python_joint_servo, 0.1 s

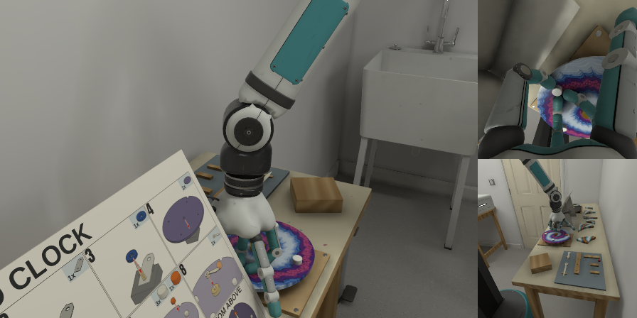R joints -41 56 92 12 29 135, 481 406 38, -1 12 -99, -24 -96 -11, 21, tips 0 -19 133, 109 -35 133, 10 15 132, -11 16 133, -106 -34 135. Torso joints 835. Base. Camera 193 906 524, 45 -78 -43, -86 -50 1
arm.servo_j([-0.724, 0.970, 1.602, 0.203, 0.504, 2.362])
arm.gripper.move(0.021)
arm.move_thumb(0.000, -0.019, 0.133)
arm.move_index(0.109, -0.035, 0.133)
arm.move_middle(0.010, 0.015, 0.132)
arm.move_ring(-0.011, 0.016, 0.133)
arm.move_little(-0.106, -0.034, 0.135)
torso.move(0.835)
base.move(0.000, 0.000, 0.000)

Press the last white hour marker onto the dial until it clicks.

arm.servo_j([-0.723, 0.968, 1.605, 0.204, 0.504, 2.360])
arm.gripper.move(0.023)
arm.move_middle(0.011, 0.016, 0.132)
